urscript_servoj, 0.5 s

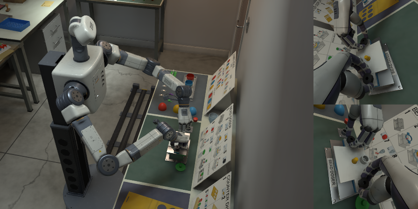R joints 43 31 -52 96 51 -65 1, 566 -78 101, -1 0 -100, 69 73 -1, 21, tips 14 29 124, 23 65 125, 6 65 124, -10 40 60, -21 39 55. L joints 54 31 -63 85 79 -62 -34, 567 60 103, 0 1 -100, -24 97 0, 20, tips 16 -29 124, 24 -64 126, 6 -63 125, -10 -40 62, -21 -40 55. Torso joints 759. Base. Camera 667 -1271 1405, -14 75 -64, 98 19 2
servoj([0.7457, 0.5397, -0.9001, 1.6837, 0.8879, -1.1328, 0.0213]) # right
rq_move(199) # right
set_thumb([0.014, 0.029, 0.124]) # right
set_index([0.023, 0.065, 0.125]) # right
set_middle([0.006, 0.065, 0.124]) # right
set_ring([-0.010, 0.040, 0.060]) # right
set_little([-0.021, 0.039, 0.055]) # right
servoj([0.9479, 0.5327, -1.0984, 1.4783, 1.3775, -1.0800, -0.6013]) # left
rq_move(202) # left
set_thumb([0.016, -0.029, 0.124]) # left
set_index([0.024, -0.064, 0.126]) # left
set_middle([0.006, -0.063, 0.125]) # left
set_ring([-0.010, -0.040, 0.062]) # left
set_little([-0.021, -0.040, 0.055]) # left
set_torso([0.759])
set_base([0.000, 0.000, 0.0000])

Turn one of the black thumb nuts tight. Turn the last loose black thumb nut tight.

servoj([0.6298, 0.2901, -0.8583, 1.7607, 0.0917, -1.6491, 1.0636]) # right
rq_move(238) # right
set_thumb([0.017, 0.037, 0.121]) # right
set_index([0.023, 0.061, 0.124]) # right
set_middle([0.006, 0.062, 0.123]) # right
set_ring([-0.010, 0.041, 0.057]) # right
set_little([-0.021, 0.040, 0.053]) # right
servoj([1.1291, 0.2319, -1.1607, 0.9024, 1.6851, -1.6566, -1.7698]) # left
rq_move(241) # left
set_thumb([0.016, -0.039, 0.121]) # left
set_index([0.023, -0.057, 0.124]) # left
set_middle([0.006, -0.057, 0.123]) # left
set_ring([-0.010, -0.040, 0.059]) # left
set_little([-0.021, -0.039, 0.053]) # left
set_base([0.000, 0.000, 0.0002])
